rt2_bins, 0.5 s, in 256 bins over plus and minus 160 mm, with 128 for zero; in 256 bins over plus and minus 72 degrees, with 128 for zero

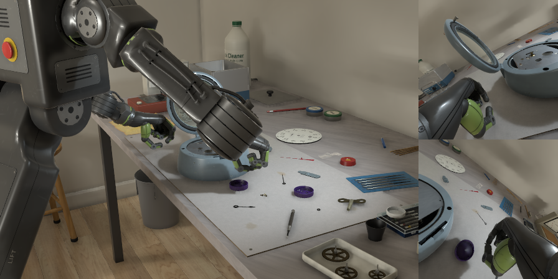R 357 -320 51, 3 2 -100, 84 -54 1, 0, tips 17 38 106, 19 52 108, 6 43 71, -10 40 63, -21 39 57. L 433 42 26, 22 -29 -93, -91 29 -31, 3, tips 17 -34 107, 18 -60 107, 6 -43 74, -10 -40 66, -21 -39 59. Base. Camera -620 -997 554, 73 60 -33, 62 -78 -4

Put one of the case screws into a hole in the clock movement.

0 143 144 158 105 144 145 255 128 128 128 128 128 128 128 128 128 128 128 128 128 128 128 128 128 128 128 128 128 247 128 128 128 128 128 128 128 128 128 128 128 128 128 128 128 128 128 128
